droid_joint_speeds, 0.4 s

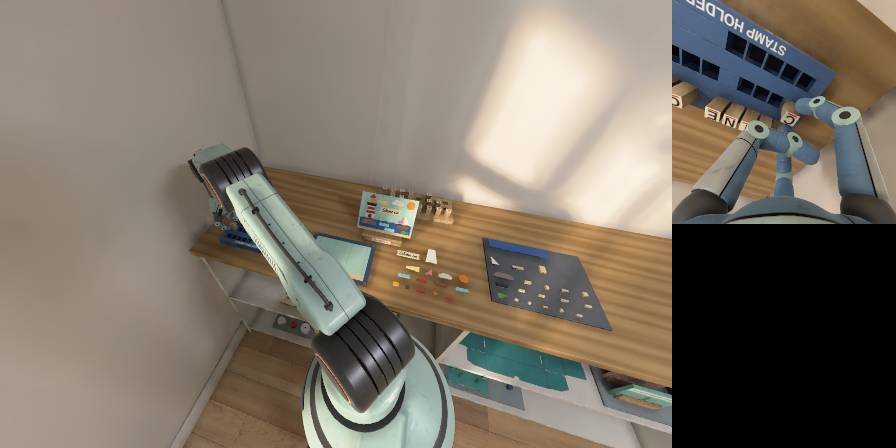R joints 34 62 53 0 61 -30, 548 -384 58, -3 -4 -100, 100 -6 -3, 36, tips 0 29 102, 21 12 146, -21 12 146. Torso joints 314. Base. Head -73 46. Camera -8 133 728, 20 -67 -72, -96 -28 0

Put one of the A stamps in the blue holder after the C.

[0.02, -0.08, 0.03, 0.01, 0.04, 0.00, 0.75, 0.000, 0.000, 0.000, 0.000, 0.000, 0.000, 0.000, 0.000, 0.000, 0.000, 0.000, 0.000, 0.000, 0.00, 0.00]
